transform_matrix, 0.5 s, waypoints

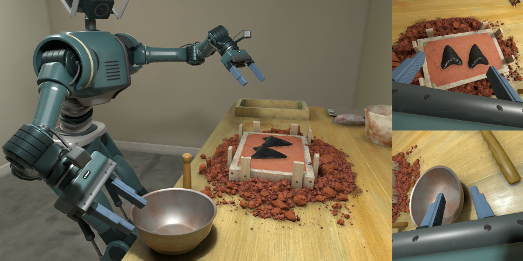R 421 -625 928, 76 17 -62, -8 -93 -35, 46. L 605 22 1080, 63 -35 -69, -48 -88 0, 110. Camera 630 -1088 1240, -19 94 -30, 98 20 0
right matrix: 0.640 -0.081 0.764 0.421 -0.316 -0.934 0.166 -0.625 0.700 -0.348 -0.624 0.928; gripper: 0.046
left matrix: 0.606 -0.480 0.634 0.605 -0.329 -0.877 -0.350 0.022 0.724 0.003 -0.689 1.080; gripper: 0.110

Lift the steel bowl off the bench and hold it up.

right matrix: 0.641 -0.093 0.762 0.424 -0.328 -0.930 0.163 -0.628 0.693 -0.355 -0.627 0.921; gripper: 0.040
left matrix: 0.606 -0.480 0.634 0.605 -0.329 -0.877 -0.350 0.022 0.725 0.004 -0.689 1.080
